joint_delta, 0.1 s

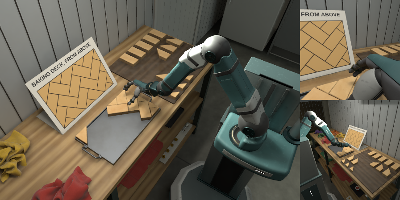R joints 91 34 121 -31 54, 89 -594 80, 48 -47 -74, -66 -75 5, 83, tips 16 -2 125, 21 95 126, 4 96 126. Torso joints 639. Base. Camera 820 -28 1114, -56 -33 -76, -54 84 3

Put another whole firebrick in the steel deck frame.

R501500500500500501t500501500i500500500m500500500 B438500497
